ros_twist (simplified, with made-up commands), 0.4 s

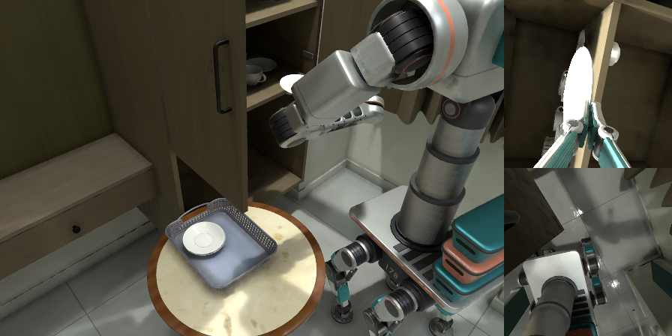R 330 -218 1110, 0 0 -100, 0 -100 0, 144. L 528 134 896, 97 13 -20, -20 -3 -98, 1. Camera -497 954 1588, 68 -37 -63, -48 -88 0

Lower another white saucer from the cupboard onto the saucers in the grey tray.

right_twist: {linear: {x: 0.000, y: 0.000, z: 0.000}, angular: {x: 0.00, y: 0.00, z: 0.00}}
right_gripper: {position: 0.144}
left_twist: {linear: {x: -0.110, y: 0.158, z: -0.123}, angular: {x: -0.08, y: 0.19, z: 0.66}}
left_gripper: {position: 0.000}
